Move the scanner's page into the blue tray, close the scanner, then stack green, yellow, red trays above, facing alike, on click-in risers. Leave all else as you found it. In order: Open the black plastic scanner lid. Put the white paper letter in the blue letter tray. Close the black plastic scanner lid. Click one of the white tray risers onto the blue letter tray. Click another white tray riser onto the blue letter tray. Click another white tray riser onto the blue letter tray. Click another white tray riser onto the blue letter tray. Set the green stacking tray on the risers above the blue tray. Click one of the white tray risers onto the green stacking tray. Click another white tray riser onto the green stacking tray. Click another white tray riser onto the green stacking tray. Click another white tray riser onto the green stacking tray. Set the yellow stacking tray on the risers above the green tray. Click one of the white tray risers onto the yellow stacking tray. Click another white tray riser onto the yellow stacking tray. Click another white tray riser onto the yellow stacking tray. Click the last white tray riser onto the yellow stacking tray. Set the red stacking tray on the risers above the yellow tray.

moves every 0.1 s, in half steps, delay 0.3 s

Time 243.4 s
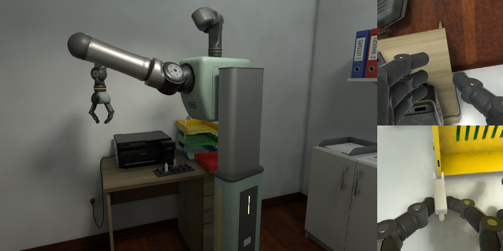C511 R535570753484587547405500468006t500488644i523577645m500512646r477578645e588490658 L388554551500600500401500489029t500524645i523478646m500478647r477477646e402472480

R501500498
R499500497
hold
hold
hold
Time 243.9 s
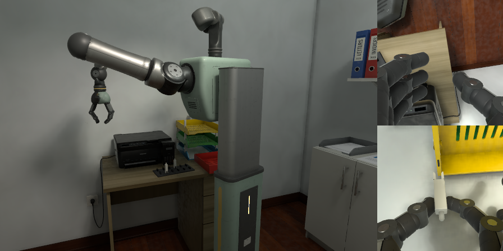C511 R535570753484586548405500469006t500488644i523577645m500512646r477578645e588490658 L388554551500600500401500489029t500524645i523478646m500478647r477477646e402472480

R504514498499500502500
R503528499498500503500
R503528499
R501522498
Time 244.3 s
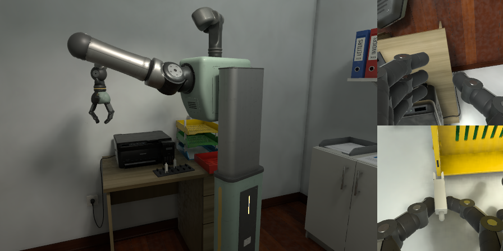C511 R535570753484586548405500469006t500488644i523577645m500512646r477578645e588490658 L388554551500600500401500489029t500524645i523478646m500478647r477477646e402472480

R501518498
R502518497
R501518494
R503520495
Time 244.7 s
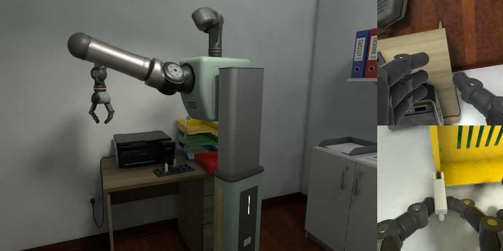C511 R535577753483587547405498469006t500488644i523577645m500512646r477578645e588493659 L388554551500600500401500489029t500524645i523478646m500478647r477477646e402472480

R503524495
R504530493t500530482
R503532495
R503530495497498498500t500531480m500453463
